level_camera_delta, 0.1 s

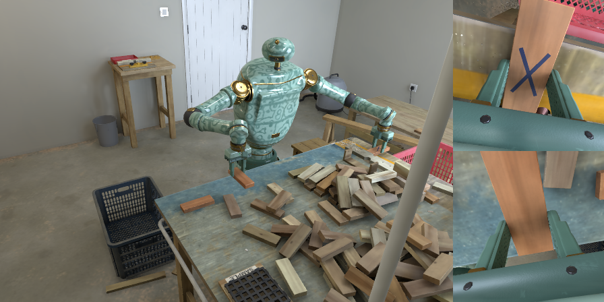R 52 814 1275, 0 100 0, -87 0 -50, 46. L 868 913 1678, 0 100 0, 51 0 -86, 46. Base. Camera 935, 0 48 87, 100 0 0

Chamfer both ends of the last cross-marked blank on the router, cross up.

R500500500500500500490 L500504495500500500490 B500500500
